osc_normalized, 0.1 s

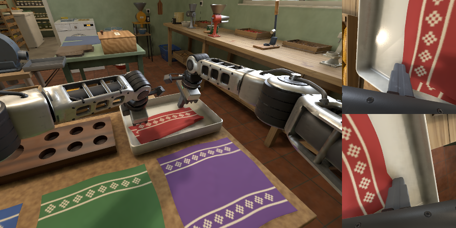R 694 -180 800, 35 16 -92, 92 13 37, 0. L 630 8 800, 50 9 -86, -85 -16 -51, 0. Base. Head -12 35. Camera 125 -18 1164, 80 -17 -57, -21 -98 0

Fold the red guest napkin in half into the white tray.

[-0.002, -0.007, 0.000, 0.000, 0.000, 0.000, 0.96, 0.000, 0.000, 0.000, 0.000, 0.000, 0.000, 0.96, 0.000, 0.000, 0.000, 0.000, 0.000]
